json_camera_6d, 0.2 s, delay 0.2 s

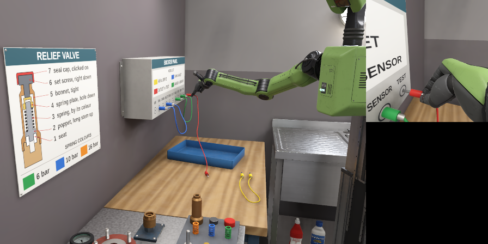R 60 -164 1874, -52 67 53, 24 -48 84, 0, tips 16 36 125, 16 55 126, 6 44 65, -10 42 57. Base. Camera 599, 1 -98 -22
{"arm": {"position": [0.060, -0.164, 1.874], "rotation": [-0.817, -0.569, -0.090, 0.242, -0.480, 0.843], "gripper": 0.000, "thumb": [0.016, 0.036, 0.125], "index": [0.016, 0.055, 0.126], "middle": [0.006, 0.044, 0.065], "ring": [-0.010, 0.042, 0.057]}, "base": [0.000, 0.000, 0.000]}

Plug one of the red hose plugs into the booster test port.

{"arm": {"position": [0.058, -0.164, 1.875], "rotation": [-0.811, -0.574, -0.114, 0.228, -0.489, 0.842], "gripper": 0.000, "thumb": [0.017, 0.044, 0.122], "index": [0.017, 0.048, 0.124], "middle": [0.006, 0.044, 0.065], "ring": [-0.010, 0.042, 0.057]}, "base": [0.000, 0.000, 0.000]}
